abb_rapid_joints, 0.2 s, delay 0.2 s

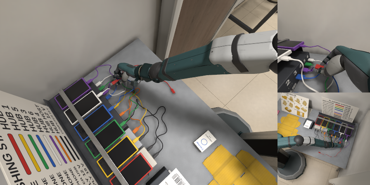R joints -31 86 55 -17 53, 714 435 78, 15 65 -74, 99 -15 7, 4, tips 16 32 126, 16 58 126, 7 45 66. Torso joints 814. Base. Camera 415 501 719, 27 -16 -95, -64 -77 -5
MoveAbsJ [-31.0,85.6,55.3,-17.4,53.1], vmax, fine, tool0;
g_MoveTo 4.3;
Set_thumb [16.1,32.0,125.6];
Set_index [15.7,57.9,126.3];
Set_middle [6.5,44.7,66.2];
Set_torso [814.5];
Set_base [0.0,0.0,0.0];

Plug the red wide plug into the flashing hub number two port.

MoveAbsJ [-33.2,87.6,52.6,-16.8,53.0], vmax, fine, tool0;
g_MoveTo 0.0;
Set_thumb [16.5,43.4,122.8];
Set_index [17.6,47.2,123.5];
Set_middle [6.5,44.6,65.7];
